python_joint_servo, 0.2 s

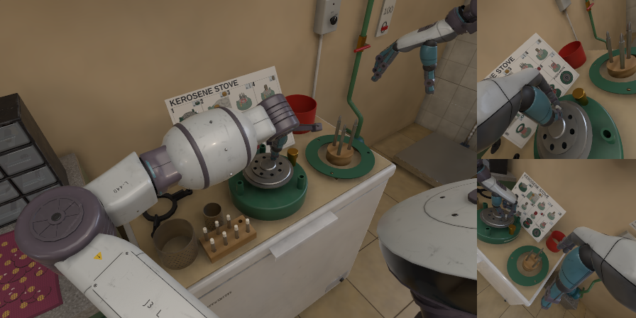R joints 37 104 31 111 110 -76 9, 595 -438 323, -1 0 -100, 94 34 -1, 119, tips 21 -14 152, 30 130 154, 6 130 155. L joints 143 31 -91 116 68 -71 66, 700 -80 149, 8 -3 -100, -90 42 -8, 0, tips 21 -44 153, 24 -72 155, 9 -56 79. Torso joints 273. Camera 143 308 720, 68 -33 -66, -48 -88 -5
right.servo_j([0.644, 1.815, 0.533, 1.938, 1.919, -1.331, 0.164])
right.gripper.move(0.119)
right.move_thumb(0.021, -0.014, 0.152)
right.move_index(0.030, 0.130, 0.154)
right.move_middle(0.006, 0.130, 0.155)
left.servo_j([2.488, 0.549, -1.592, 2.025, 1.187, -1.236, 1.145])
left.gripper.move(0.000)
left.move_thumb(0.021, -0.044, 0.153)
left.move_index(0.024, -0.072, 0.155)
left.move_middle(0.009, -0.056, 0.079)
torso.move(0.273)

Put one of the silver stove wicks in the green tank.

left.gripper.move(0.009)
left.move_thumb(0.021, -0.037, 0.153)
left.move_index(0.024, -0.077, 0.155)
left.move_middle(0.009, -0.057, 0.083)
